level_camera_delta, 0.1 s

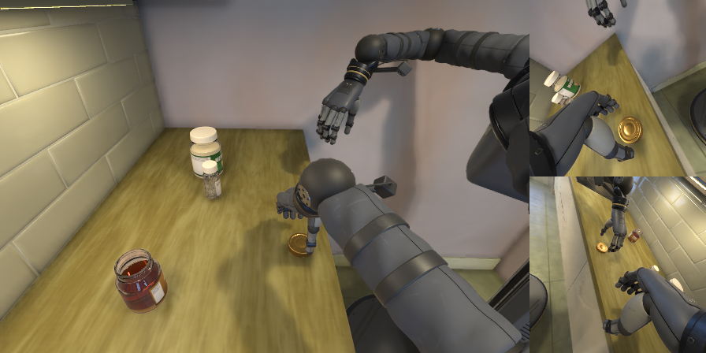R 206 297 631, 0 100 0, -71 0 -70, 66, tips 15 6 124, 21 87 126, 4 87 125, -13 87 122, -27 87 110. L 84 394 373, 0 100 0, 13 0 -99, 80, tips 14 1 124, 21 -94 126, 4 -95 125, -12 -95 122, -28 -96 107. Camera 450, 0 57 82, 100 -1 0

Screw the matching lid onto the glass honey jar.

R500500500t500500500i500501500m500500500r500500500l500503499 L500523500t500500500i500500500m500500500r500500500l500499500
